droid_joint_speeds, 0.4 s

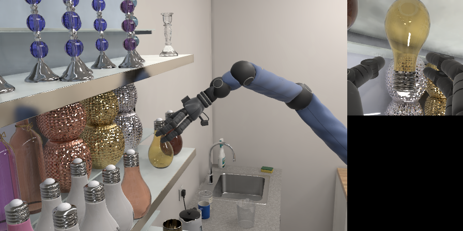R joints 136 12 -97 73 -64 5 47, 940 135 136, 75 32 -57, -39 92 -1, 74, tips 0 -49 177, 15 47 178, -15 47 178. Torso joints 812. Camera 514 1316 480, 30 -93 -22, -95 -30 -4

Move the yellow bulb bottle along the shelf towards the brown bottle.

[0.04, 0.08, 0.05, 0.15, -0.05, -0.02, 0.07, 0.51, 0.000, 0.000, 0.000, 0.000, 0.000, 0.000, 0.000, 0.000, 0.000, 0.000]
